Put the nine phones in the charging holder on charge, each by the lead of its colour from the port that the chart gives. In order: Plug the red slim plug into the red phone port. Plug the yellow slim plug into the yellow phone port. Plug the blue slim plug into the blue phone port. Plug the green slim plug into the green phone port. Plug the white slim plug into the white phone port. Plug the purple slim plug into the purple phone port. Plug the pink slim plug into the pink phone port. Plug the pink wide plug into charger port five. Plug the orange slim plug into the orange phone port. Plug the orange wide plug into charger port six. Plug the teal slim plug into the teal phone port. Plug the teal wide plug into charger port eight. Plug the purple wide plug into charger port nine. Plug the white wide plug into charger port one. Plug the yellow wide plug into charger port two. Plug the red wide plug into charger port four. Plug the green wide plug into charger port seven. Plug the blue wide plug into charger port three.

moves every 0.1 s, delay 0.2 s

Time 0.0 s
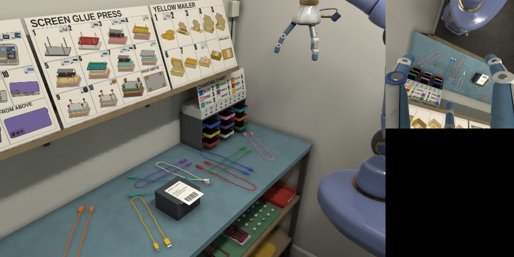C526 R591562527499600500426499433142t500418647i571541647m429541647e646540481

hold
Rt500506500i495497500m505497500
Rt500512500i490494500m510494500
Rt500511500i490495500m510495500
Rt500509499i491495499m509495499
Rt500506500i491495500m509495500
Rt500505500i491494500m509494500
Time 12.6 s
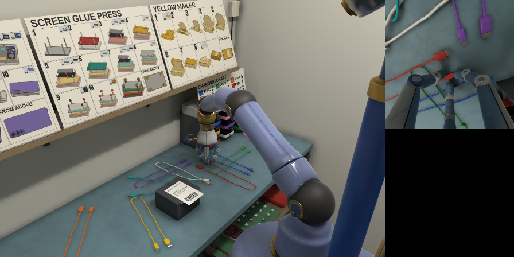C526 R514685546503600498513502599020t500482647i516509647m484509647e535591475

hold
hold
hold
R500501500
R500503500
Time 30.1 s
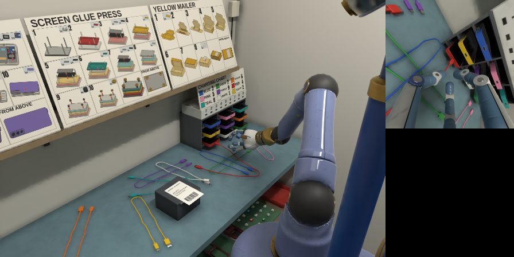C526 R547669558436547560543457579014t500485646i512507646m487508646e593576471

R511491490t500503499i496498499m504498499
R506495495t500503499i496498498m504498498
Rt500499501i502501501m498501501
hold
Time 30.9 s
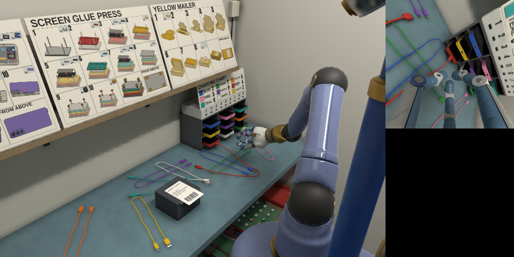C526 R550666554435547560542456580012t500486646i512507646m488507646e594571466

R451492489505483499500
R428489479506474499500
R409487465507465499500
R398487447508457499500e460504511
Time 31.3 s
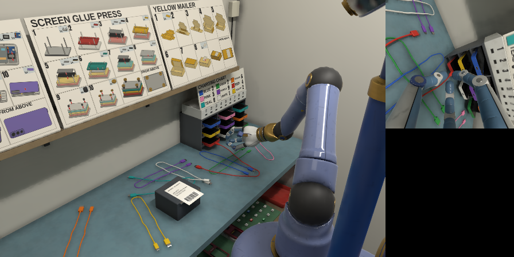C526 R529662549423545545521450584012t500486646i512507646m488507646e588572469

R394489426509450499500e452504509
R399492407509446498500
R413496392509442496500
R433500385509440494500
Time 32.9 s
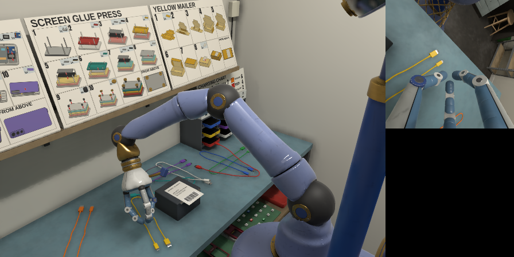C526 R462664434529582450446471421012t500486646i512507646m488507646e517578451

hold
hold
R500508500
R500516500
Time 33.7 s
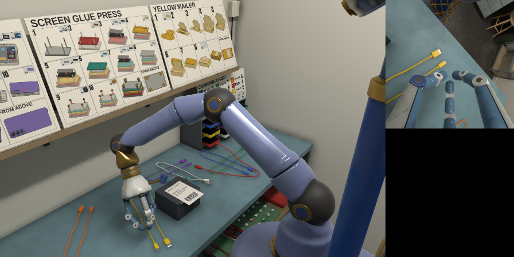C526 R462673433529582451446471421012t500486646i512507646m488507646e515582452

R500507500
hold
hold
hold
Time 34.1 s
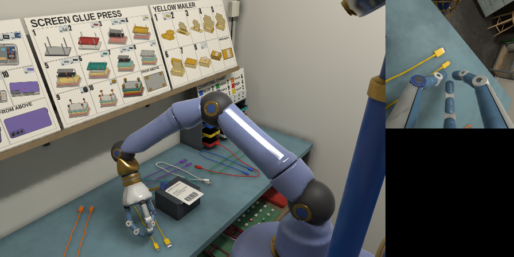C526 R462677433529582451446472421012t500486646i512507646m488507646e514584453

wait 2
R506507500500503500500
R512514499500505500500
R512515499500505500500
R508514499500504500500
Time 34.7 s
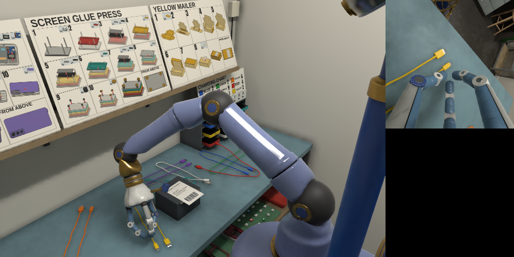C526 R465680433527582449443472423012t500486646i512507646m488507646e515583454

R504511499
R501508500
R500505500
hold
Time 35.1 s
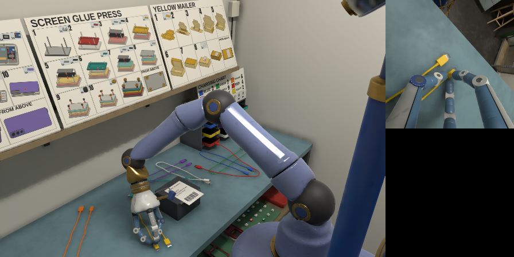C526 R467685433525582448440472425012t500487646i512507646m488507646e516584455

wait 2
R499501499t500500501i498499500m501498500
Rt500503501i496498500m503497500
R499501500
R498501503t500503500i496498500m503498500
R497501507t500504500i496498500m504498500
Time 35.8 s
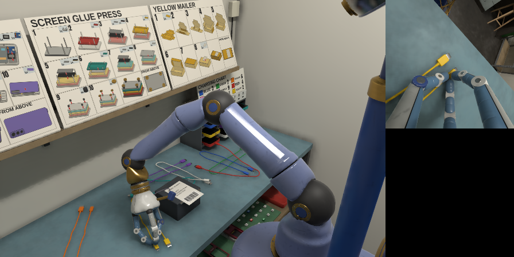C526 R467685433525582449440472425004t500491646i509505646m491505646e516584455

R496500509i496498500
R495500510t500503501i496497500m503497500
R495500509t500504500i495497499m504497499
R497500507t500496500i501500499m498500500
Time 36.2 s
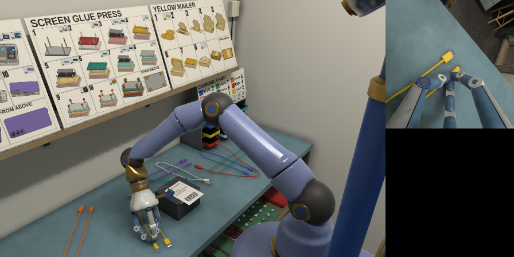C526 R465685437525582448440471425000t500494647i507505648m493505647e515586456

R498501504t500489499i506503498m494503499
Rt500487499i507503499m493503499
Rt500488500m493503500
Rt500490501m494502500
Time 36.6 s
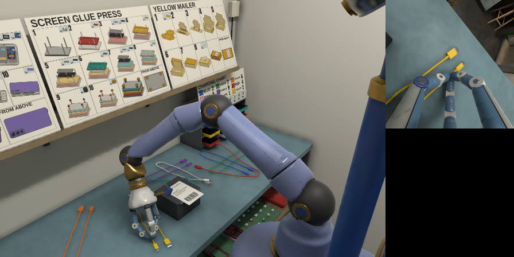C526 R464685438525582448440472425009t500488645i511506646m490507646e514587457

Rt500492502i501501500m495502501
Rt500497501i497498498m501499499
Rt500502501i493496496m506496498
R501500500t500503500
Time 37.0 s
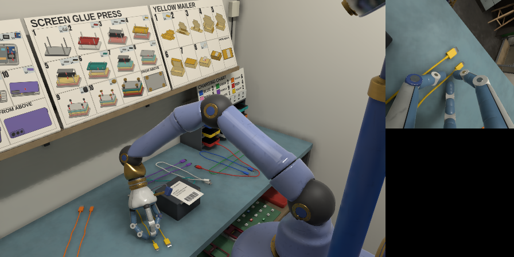C526 R464685438525582449440472425016t500483644i513508647m487508645e515587457

R500496500
R500491499t500501500
R500486499t500499501i502501501m498501501
R500484500t500495502i507504502m493504502
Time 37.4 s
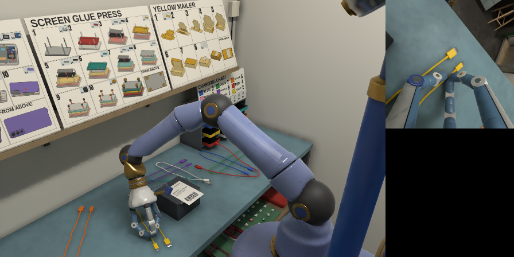C526 R464683439525582449440472425005t500486644i508504643m492504644e515586456

R500483500t500493502i510506503m490506503
R500484500
R501490500m495503501
hold
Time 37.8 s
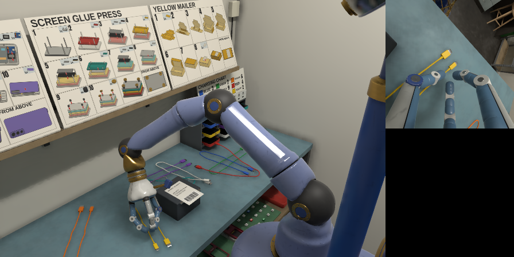C526 R464675438525582449440472425024t500479646i517509646m483510646e517582455

R500500500
Ri501501500
R500500499501500501500t500503500i498499500m502499500
R503500497506499503500t500501500i499499500m501499500
R506500493513498507500
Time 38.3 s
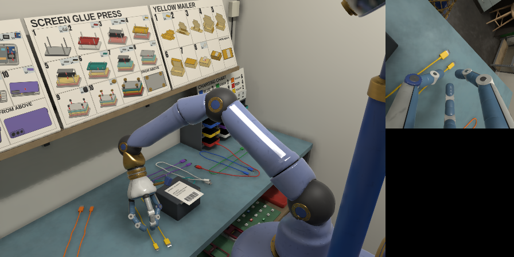C526 R464675438525582449440472425025t500479647i518510646m482510647e517581455

R508499488521497511500t500501500i499500500m501499500
R510499485526497514500i499500500
R510500485525497514500
R509500488521497512500i499499500m502499500
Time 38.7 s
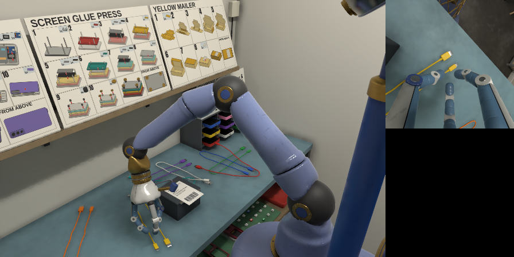C526 R467676434513596476446486417022t500481646i516509646m483509647e524566442

R506500492516498509500m501500500
R504500494511498506500
R502500497506499503500
hold
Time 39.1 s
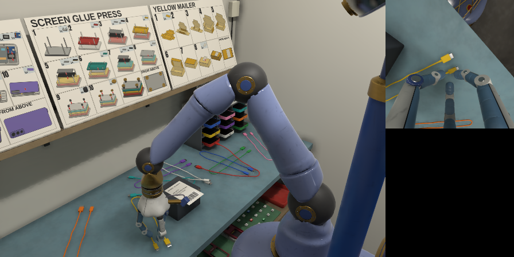C526 R469676431499600501451500413020t500481646i515509646m485509647e530557429

R500500500
Ri501500500
hold
hold
hold
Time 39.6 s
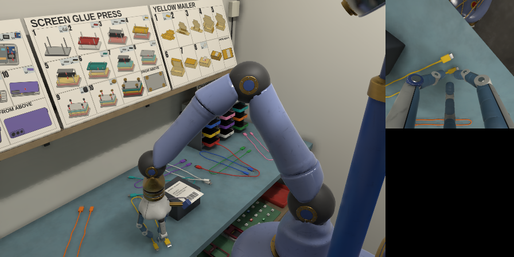C526 R469676430499600503451502413020t500481647i516509646m485509647e530557428

hold
R498509498500505500500
R496517497500509500500
R497516498
R500512499500502501500
R501510500
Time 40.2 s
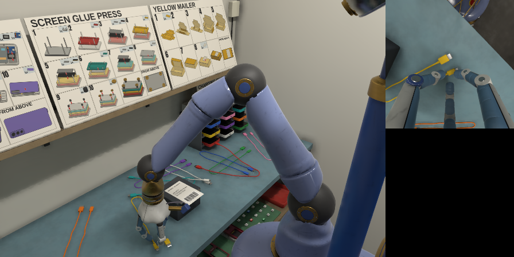C526 R468682430499600503444502417021t500481647i516509646m485509647e526559428

R500508500
R499504501
R499502501i500501501
hold
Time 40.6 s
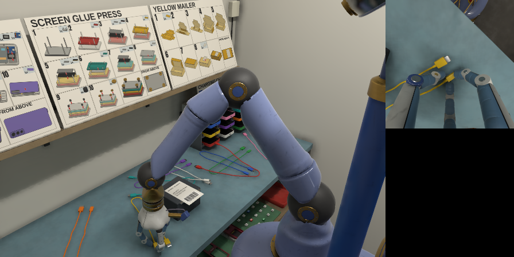C526 R469684429498600503443501418020t500481647i516508646m485509647e524560428

R500502501501500500500
hold
Ri499501502
hold
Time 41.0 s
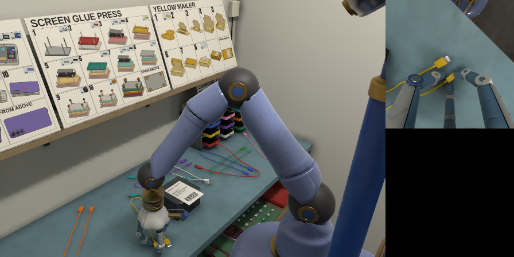C526 R469684429498600503443501418021t500481647i516509646m485509647e524560428

hold
hold
Ri500502501
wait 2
Rt500505500i500501501m504497500
hold
Rt500505500m500499500
Rt500501500i498500500m502499499
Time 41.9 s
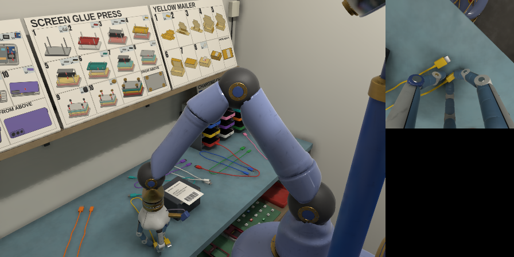C526 R469684429498600503443501418017t500485647i516508646m486508647e524560428

hold
hold
R499502502498500499500
R499502502493500496500
R499501503487500493500
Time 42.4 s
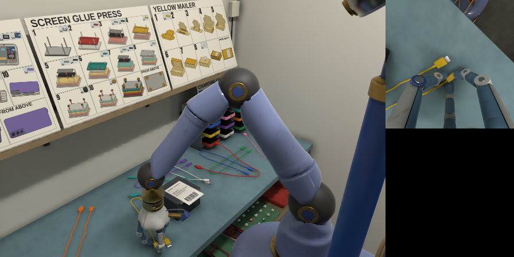C526 R468684429499600501443501418016t500486647i516508646m486508647e524561429

R498500504481500490500i499500500
R498500504477500489500
R497499504475500489500t500500499
R497499504475500489500t500501499i499499499m502498499
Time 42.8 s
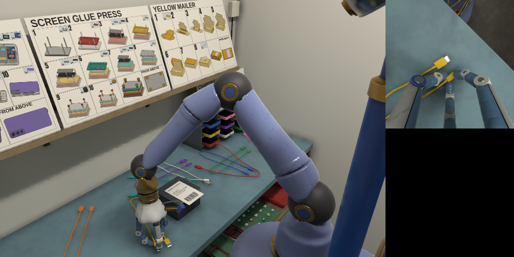C526 R468684430512596476442487419015t500486647i514508646m487508647e521569443

R498500504475500489500
R498501504476500488500
R498501504476500488500m501498500
R498502504477500489500
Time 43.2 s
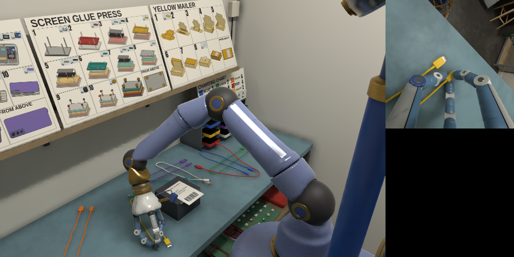C526 R468684431527578444438469427014t500485646i514508646m487508647e516586458

R498502503479500491500t500501500
R499501502484500493500
R500501502488500494500
R500501501492500496500
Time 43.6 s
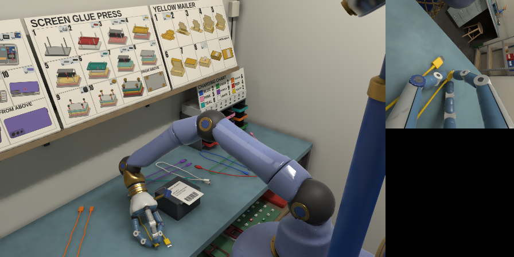C526 R467684432537554424434458438014t500485647i514508646m487507647e511605464

hold
hold
R500499500
hold
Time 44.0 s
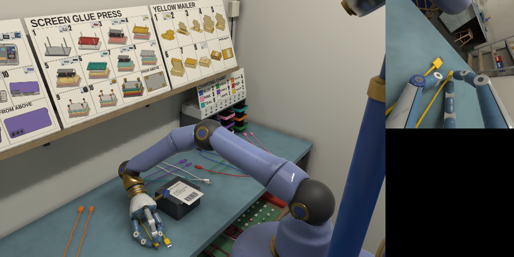C526 R467684432538547421432456441014t500485647i514508646m487507647e510611465

Rt500505498i496498499m505496497
Ri495497498m506495496
R500498500
R500495500t500505498
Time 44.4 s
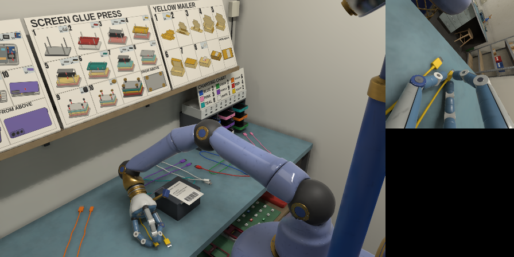C526 R467684432538547421432456441011t500486646i511506645m488507647e510610465

R500491500
R500486500
R500487500
hold
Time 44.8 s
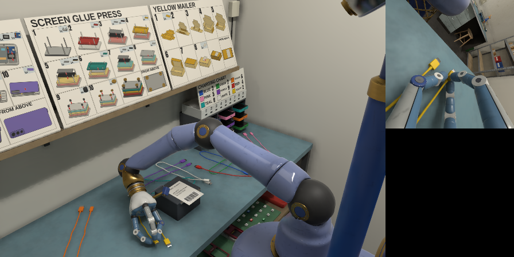C526 R467680432538547421432456441009t500487646i509505644m489508646e511608465

hold
Rm504493497
hold
hold
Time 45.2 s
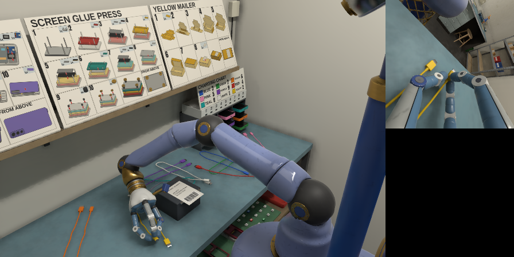C526 R467679432538547421432456441009t500487646i509505644m489508646e511607465

hold
hold
hold
R502490500503507502500
R503480500507515503500
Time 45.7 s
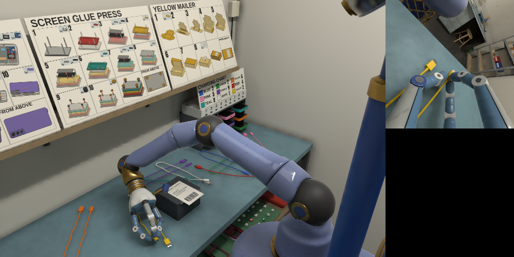C526 R467679432537548420431456442009t500487646i509505644m489507646e511607465

R505470500512522504500t501506497i498499499m505493496
R505463500516528503500t501507497i497498499m506492496
R506459499518531502500t501508496i496498498m507491495
R506459499518531500500t501509495i495498497m509490494
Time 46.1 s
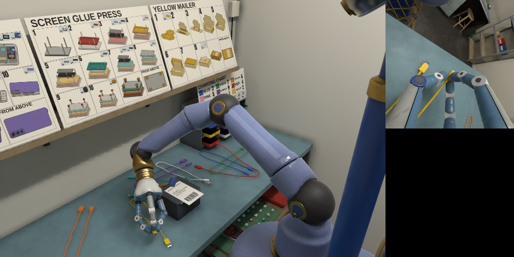C526 R468667432510562422418461458008t500487646i508504643m489507646e527582464

R504459501516532498500t501509495i495498497m510489493
R501458503513533497500t501509496m511488493
R498457505509534497500t501509496i498498499
R496456508505535498500
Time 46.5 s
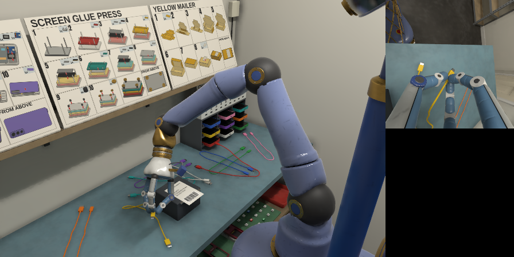C526 R468649433478579443405470494004t500488646i504502641m489507646e546555443

R494455510502535499500t500510495i497498498m513492492
R493455511500535500500
R493455512500535500500
R493454511500535500500
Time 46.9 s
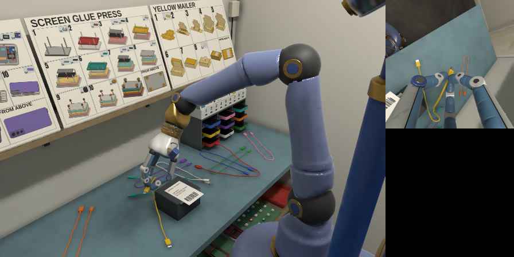C526 R465629438454582465415471544002t500488646i504502641m491507646e559545422

R492452511500534501500
R492450511500533502500
R492448510500529502500
R493447508500525503500
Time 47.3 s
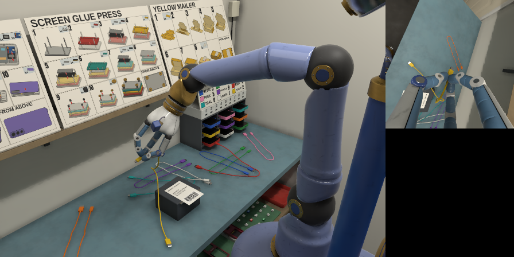C526 R462607444442581493448470580002t500489646i504502641m491507646e567544406

R493447508500523504500
R494447507501522505500
R493447507501522505500
R493446507502522504500
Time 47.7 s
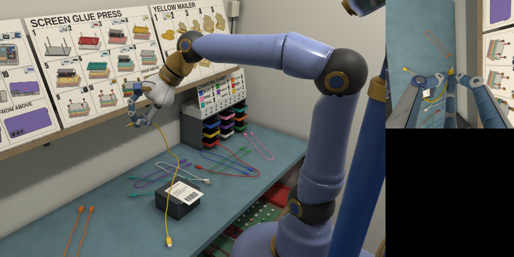C526 R458580449439577517486468594002t500489646i504502641m491508646e569544401

R492447507503522504500
R492448506503521504500
R494452506502519504500
R495459506502516504500
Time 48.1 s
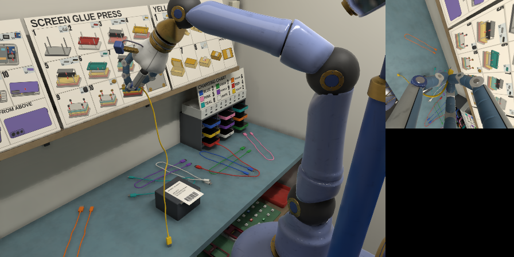C526 R456559451443574536514466593002t500489646i504502641m491508646e564544407

R496470505502512502500
R496480503502509501500
R499490504
R504498506501501500500
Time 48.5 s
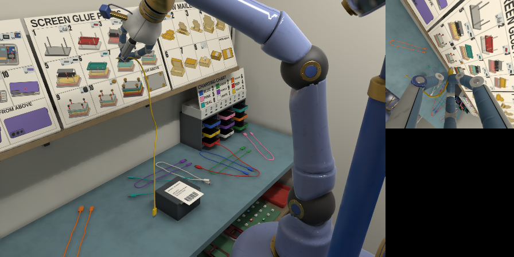C526 R454545454449571548533465588002t500489646i504502641m491508646e554546419

R508501509t500506497i501500501m508493495
R510501511
R512501515
R516500518
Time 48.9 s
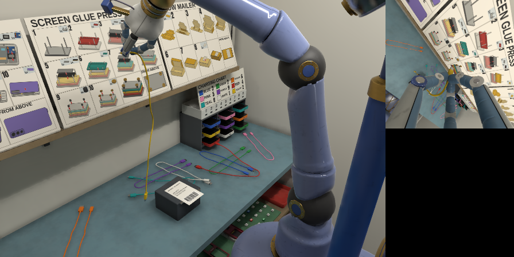C526 R457544458449571549534465587003t500489646i504502641m491508646e557545418

R519500521
R521500524
R523501527
R526501530
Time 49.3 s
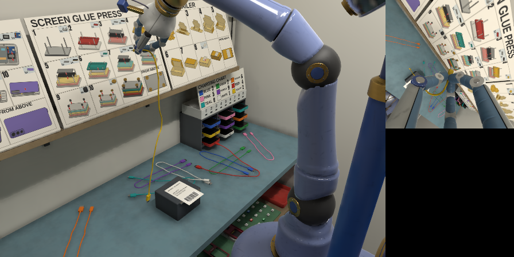C526 R467544469449570549534464587003t500489646i505502642m491508646e562544412

R527500531
R527499531499500500500
R527500531
R527500531
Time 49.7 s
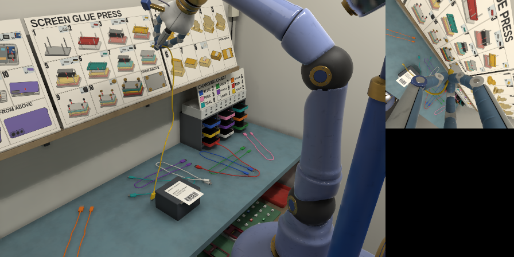C526 R477544480448570549534465587003t500489646i505502642m491508646e565544408

R527501531500501499500
R526503531
R524507532498500498500
R522511532497500497500
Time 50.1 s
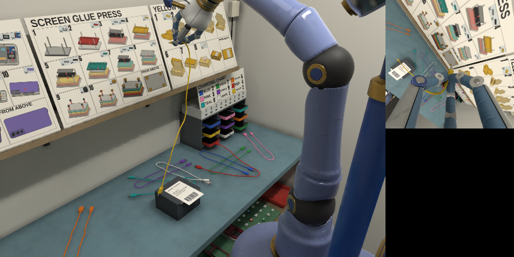C526 R490545494449571549535465587003t500489646i505502642m491508646e566544410

R519517532496500496500
R517521529496500495500
R515525528495501494500
R513527528495501493500
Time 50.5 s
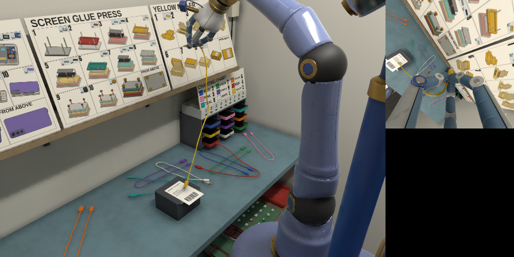C526 R499552508453576544532468589003t500489646i505502642m491508646e566544419

R512528528495500494500
R512528527495500495500e501507527
R512529524496500495500
R512531523497500496500
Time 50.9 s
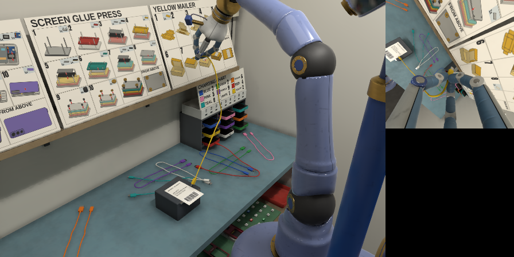C526 R506567521461584537530473592003t500489646i505502642m491508646e565547431

R510533520
R510534519499500499500
R511535518t500507497i498499499m509492494
R510536518t500506497i499500500m508493495
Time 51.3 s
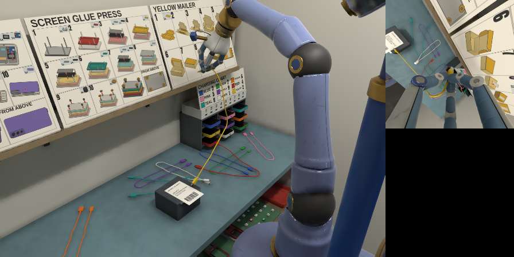C526 R510580529464586535528475593003t500489646i505502642m491508646e566548436

R510535516t500507496i498499499m509492494
R510535516t500509496i497498498m511491493
R511535516t500510495i495498497m512490492
R511535516501500502500
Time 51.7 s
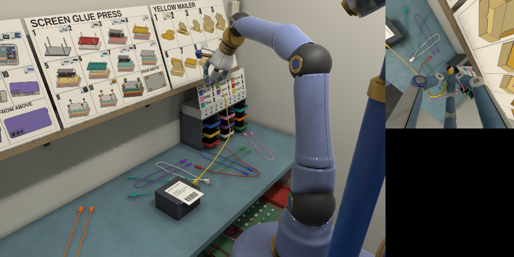C526 R515598538464587535528475593003t500489646i504502642m491508646e568550440

R513535515502500503500
R514535515503500503500
R515535515503501504500e513505510
R515535514503501505500
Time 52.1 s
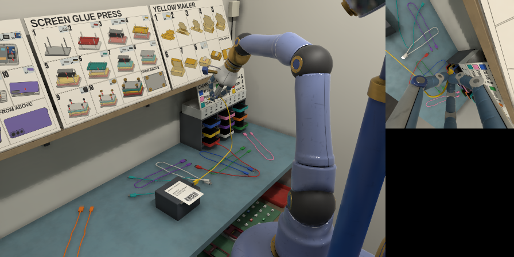C526 R520612544461584537529474592002t500489646i504502641m491508646e571551444

R516535514504500505500
R515535513504500505500
R515535513503500505500
R515535514503500505500
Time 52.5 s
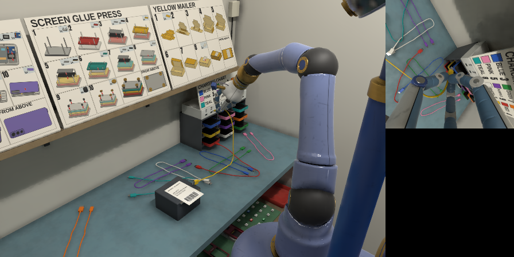C526 R527628550455579541532471590002t500489646i504502641m491508646e578554449

R516535514504500505500
R516534514504500505500
R515535514504500505500
R514535515504500505500
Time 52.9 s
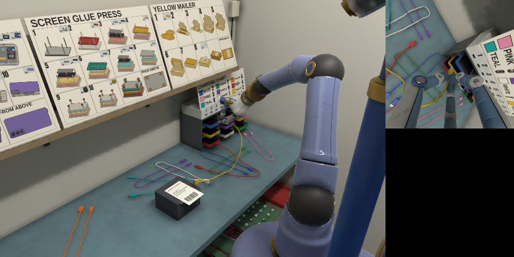C526 R534643557449574545534469589002t500489646i504502641m491508646e587562458

R512535515503500505500
R508534516503500504500
R500529516502500503500
R493523514
